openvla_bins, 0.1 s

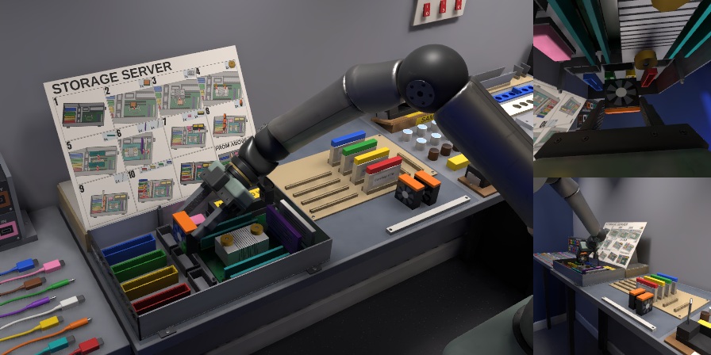R -145 86 1124, -71 70 -4, 54 50 -68, 59. Camera 825, 4 -82 -57

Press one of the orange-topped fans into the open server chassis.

127 133 131 128 128 128 114
